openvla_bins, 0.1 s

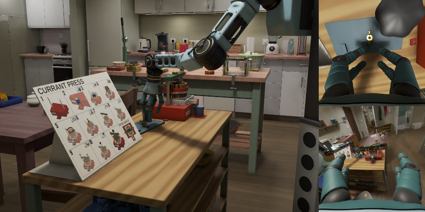R 708 -394 1643, -97 18 15, 16 1 99, 112, tips 19 -66 131, 19 66 131, -19 66 131, -19 -66 131. L -35 21 1503, -8 95 29, 59 -19 78, 27, tips 19 22 131, 19 -22 131, -19 -22 131, -19 22 131. Base. Camera 424, 0 -98 -21

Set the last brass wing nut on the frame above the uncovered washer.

128 128 128 128 128 128 255 128 128 128 128 128 128 128 128 128 128 128 128 128 129 129 128 128 128 62 128 128 128 128 128 128 128 128 128 128 128 128 128 128 128
